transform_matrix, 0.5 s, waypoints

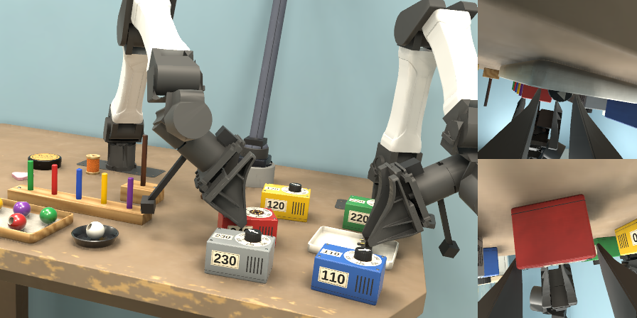R 365 65 49, -32 72 -62, -91 -41 -1, 75. L 308 284 29, 28 -83 -49, 95 32 -1, 33. Camera 1200 283 348, -94 -25 -23, -28 96 9
right matrix: 0.256 -0.913 -0.318 0.365 -0.560 -0.409 0.720 0.065 -0.788 -0.006 -0.616 0.049; gripper: 0.075
left matrix: -0.161 0.947 0.278 0.308 0.459 0.321 -0.828 0.284 -0.874 -0.005 -0.487 0.029; gripper: 0.033

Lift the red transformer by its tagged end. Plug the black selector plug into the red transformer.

right matrix: 0.256 -0.913 -0.318 0.366 -0.560 -0.409 0.720 0.065 -0.788 -0.006 -0.616 0.023
left matrix: -0.157 0.947 0.279 0.308 0.459 0.321 -0.828 0.285 -0.874 -0.002 -0.486 0.019
